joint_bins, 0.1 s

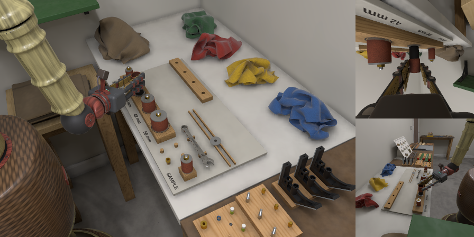R joints 8 -17 87 100 130 69 7, 500 139 102, 74 63 -26, -65 76 0, 32. Torso joints 246. Base. Camera 310 -681 705, 27 67 -69, 90 -43 -7

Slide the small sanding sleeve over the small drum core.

128 130 130 126 128 129 127 55 128 128 128 128
